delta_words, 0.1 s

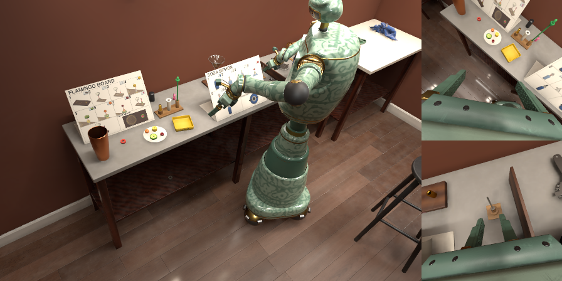R 472 1195 1977, -35 81 46, 81 1 59, 34. L 88 962 1227, -51 83 23, 42 0 91, 110. Base. Camera 1289, 4 69 72, 100 -6 0

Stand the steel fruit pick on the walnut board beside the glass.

R left 1 down 15 away 2 tipnear 2 cw 1 tipright 2 L left 1 B500500500
